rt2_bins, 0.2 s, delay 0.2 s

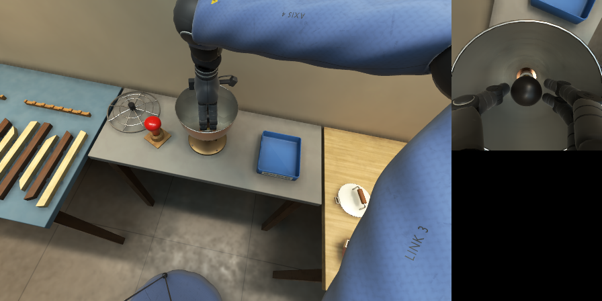R 742 -4 160, 0 0 -100, -96 -27 0, 63, tips 0 -44 177, 15 42 178, -15 42 178. Base. Camera 289 -118 779, 47 4 -88, 19 -98 6

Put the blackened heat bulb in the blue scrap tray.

0 128 128 128 129 128 54 148 128 128 128 128 128 128 128 128 128 128 128 128
